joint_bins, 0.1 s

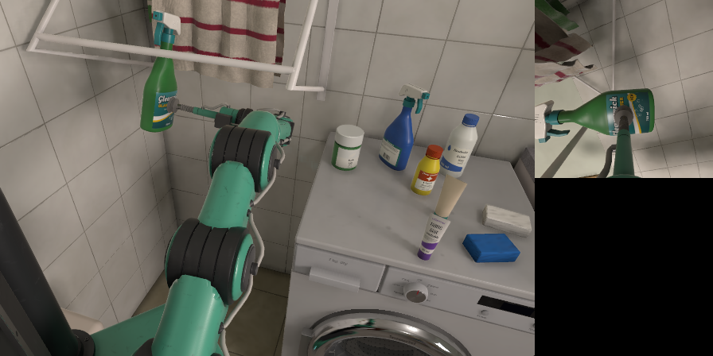R joints -47 60 -7 62 -85 -92 -12, 270 613 1085, -72 68 10, -23 -10 -97, 0. Torso joints 579. Camera 59 -194 1450, 43 69 -58, 86 -50 4

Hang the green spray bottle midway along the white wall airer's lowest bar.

128 120 130 138 128 128 124 0 128
